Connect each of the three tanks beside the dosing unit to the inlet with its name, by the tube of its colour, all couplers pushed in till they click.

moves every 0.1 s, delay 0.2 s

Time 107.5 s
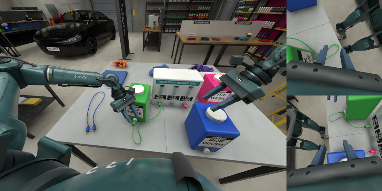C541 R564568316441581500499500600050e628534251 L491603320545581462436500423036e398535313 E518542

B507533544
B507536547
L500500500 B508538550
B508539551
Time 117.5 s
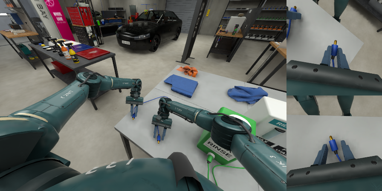C541 R524645315483579441404500528034e569571289 L486634348494579439401500510017e447556329 E518542

hold
hold
hold
hold
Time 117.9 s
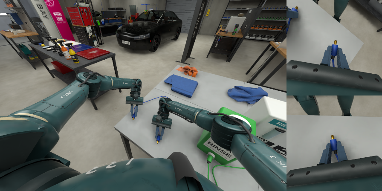C541 R524645315483579441404500528017e569571289 L486634348494579439401500510017e447556329 E518542

hold
R500494500501501500500 L500494500500499500500
R500486500501502499500 L499488501500498500500
R501475501502504499500 L499479502500497500500
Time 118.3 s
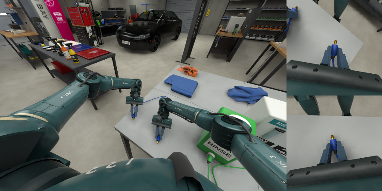C541 R524644315483579441404500528017e570571289 L486634347494579439401500510017e447556329 E518542

R501467501502505499500 L499473501500496500500
R502463501502506500500 L499468502501495500500
R502461501501508500500 L499466502501495500500
R503459501500510500500e524477499 L499465502500493500500e486478500
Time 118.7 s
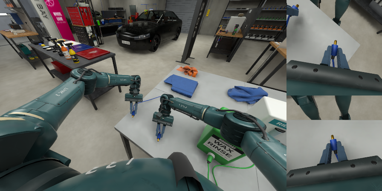C541 R524634316481581444406500534017e580564289 L486625348497579439400500505017e441550330 E518542

R504458502499513500500 L499465502499491500500
R506455503499516500500 L499462502499487500500
R508452504499520501500 L500458503498484500500
R510449505499524501500 L500456504498482500500
